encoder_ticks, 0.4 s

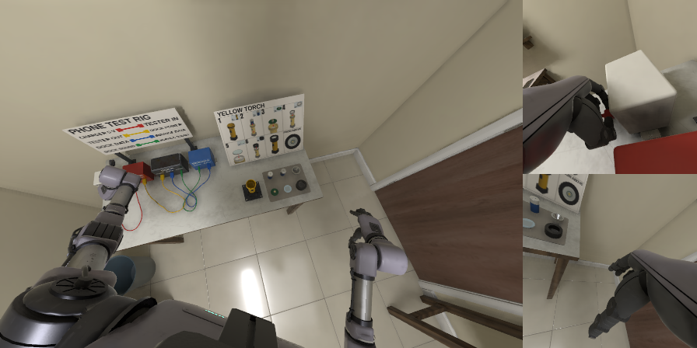R joints -18 15 121 10 -65 9, 383 -325 132, 0 0 -100, 100 0 0, 96, tips 15 -12 123, 26 105 124, 5 106 125, -16 106 122, -40 102 103. L joints 3 42 44 8 -64 125, 238 774 29, 14 13 -98, 70 -71 1, 0, tips 14 -37 107, 22 -61 109, 5 -44 69, -11 -40 61, -27 -38 56. Torso joints 589. Base. Head 17 69. Camera 214 17 876, 35 11 -93, 30 -96 0
1840,2222,3426,2157,1305,2146,96,15,-12,123,26,105,124,5,106,125,-16,106,122,-40,102,103,2079,2521,2543,2134,1319,3474,0,14,-37,107,22,-61,109,5,-44,69,-11,-40,61,-27,-38,56,589,0,0,2048,2244,2829

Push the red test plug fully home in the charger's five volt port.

1840,2224,3426,2158,1306,2147,96,15,-12,123,26,105,124,5,106,125,-16,106,122,-40,102,103,2069,2522,2564,2137,1302,3484,0,19,-56,96,21,-41,96,5,-44,65,-11,-41,58,-27,-38,53,589,0,0,2048,2243,2829
